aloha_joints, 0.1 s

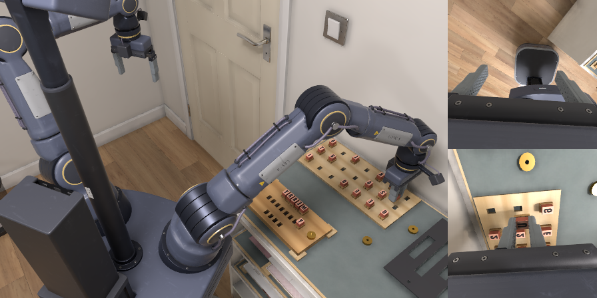R joints 29 43 -27 63 6 61 70, 442 -604 75, 0 0 -100, -87 50 0, 19. L joints -17 9 2 91 -19 87 21, 405 185 332, 0 0 -100, 0 -100 0, 110. Torso joints 503. Base. Camera -423 -508 984, 65 33 -68, 41 -91 -5
[-0.303, 0.165, 0.032, 1.583, -0.336, 1.517, 0.374, 1.00, 0.513, 0.752, -0.477, 1.106, 0.097, 1.072, 1.230, 0.17, 0.503, 0.000, 0.000, 0.000]

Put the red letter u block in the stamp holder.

[-0.303, 0.165, 0.032, 1.582, -0.336, 1.517, 0.374, 1.00, 0.401, 0.616, -0.513, 1.354, 0.052, 0.976, 1.278, 0.00, 0.503, 0.000, 0.000, 0.000]
